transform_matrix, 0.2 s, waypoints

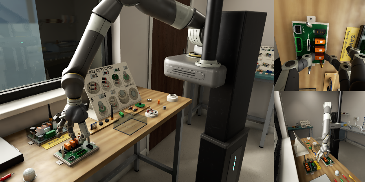R 318 528 46, 5 1 -100, 98 19 5, 21, tips 0 -24 174, 30 95 176, 0 21 177, -30 94 176. Base. Camera -462 858 550, 71 -62 -32, -66 -75 1
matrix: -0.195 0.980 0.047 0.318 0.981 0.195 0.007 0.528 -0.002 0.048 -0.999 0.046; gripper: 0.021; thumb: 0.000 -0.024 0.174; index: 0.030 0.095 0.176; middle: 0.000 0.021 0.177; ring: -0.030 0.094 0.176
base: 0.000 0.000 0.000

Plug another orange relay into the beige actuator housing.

matrix: -0.185 0.982 0.048 0.319 0.983 0.185 0.007 0.528 -0.002 0.048 -0.999 0.045; gripper: 0.009; thumb: 0.000 -0.024 0.175; index: 0.030 0.094 0.176
